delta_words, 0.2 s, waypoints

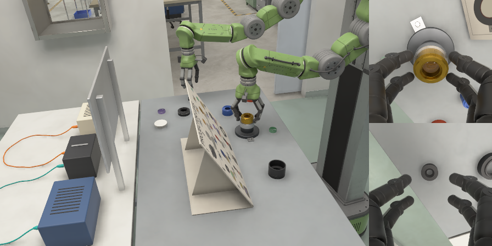R -28 682 1469, 0 100 0, -37 0 -93, 53, tips 18 -34 147, 18 35 147, -18 35 147, -18 -35 146. L 195 699 1145, 0 100 1, -94 0 34, 50, tips 19 33 147, 18 -33 147, -18 -33 146, -18 33 147. Base. Camera 1625, -4 53 85, 100 8 0

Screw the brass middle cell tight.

R right 0 tipaway 0 close 1t500500500i500500500m500500500r500500500 L right 0 ccw 28 close 1t500500500i500500500m500499500r500501500 B500500500
